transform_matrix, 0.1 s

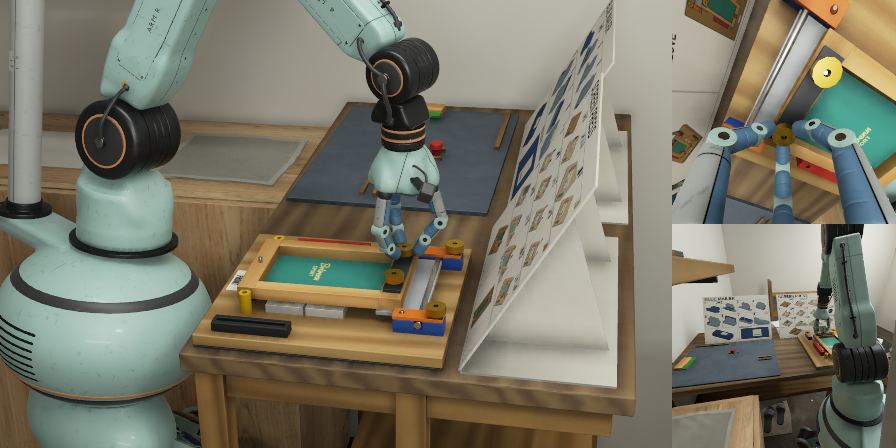R 122 -412 78, 0 0 -100, -52 85 0, 22, tips 0 -20 146, 16 10 146, -18 8 147. Base. Camera -911 -1355 766, 63 65 -42, 71 -70 -3
matrix: -0.852 -0.524 0.002 0.122 -0.524 0.852 -0.003 -0.412 0.000 -0.003 -1.000 0.078; gripper: 0.022; thumb: 0.000 -0.020 0.146; index: 0.016 0.010 0.146; middle: -0.018 0.008 0.147
base: 0.000 0.000 0.000

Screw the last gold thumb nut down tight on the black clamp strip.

matrix: -0.519 -0.855 -0.003 0.123 -0.855 0.519 -0.002 -0.412 0.003 0.001 -1.000 0.077; gripper: 0.029; thumb: 0.000 -0.023 0.146; index: 0.020 0.012 0.146; middle: -0.020 0.011 0.147
